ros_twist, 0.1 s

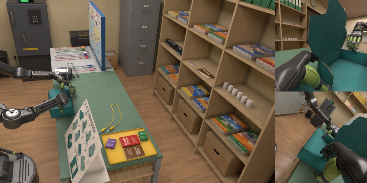R 516 -155 936, 2 19 -98, 1 98 19, 56, tips 15 11 125, 20 89 127, 5 76 125, -12 82 122, -28 86 109. L 580 116 889, -11 -80 -59, -78 44 -45, 96, tips 20 13 123, 21 -97 126, 4 -106 125, -12 -107 121, -28 -103 103. Base. Camera 480 -1515 1899, 35 78 -52, 93 -36 7

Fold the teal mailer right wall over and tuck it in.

right_twist: {linear: {x: -0.020, y: -0.012, z: 0.050}, angular: {x: -0.08, y: 0.03, z: -0.48}}
right_gripper: {position: 0.085}
right_thumb: {thumb_x: 0.000, thumb_y: 0.000, thumb_z: 0.000}
right_index: {index_x: 0.008, index_y: -0.038, index_z: -0.005}
right_middle: {middle_x: -0.003, middle_y: -0.035, middle_z: 0.002}
right_ring: {ring_x: 0.000, ring_y: 0.017, ring_z: -0.003}
right_little: {little_x: 0.000, little_y: 0.000, little_z: 0.000}
left_twist: {linear: {x: 0.010, y: 0.005, z: -0.007}, angular: {x: 0.00, y: 0.00, z: 0.00}}
left_gripper: {position: 0.096}
left_thumb: {thumb_x: 0.000, thumb_y: 0.000, thumb_z: 0.000}
left_index: {index_x: -0.002, index_y: 0.009, index_z: 0.006}
left_middle: {middle_x: 0.000, middle_y: 0.000, middle_z: 0.000}
left_ring: {ring_x: 0.000, ring_y: 0.000, ring_z: 0.000}
left_little: {little_x: 0.000, little_y: 0.000, little_z: 0.000}
cmd_vel: {linear: {x: 0.000, y: 0.000}, angular: {z: 0.00}}
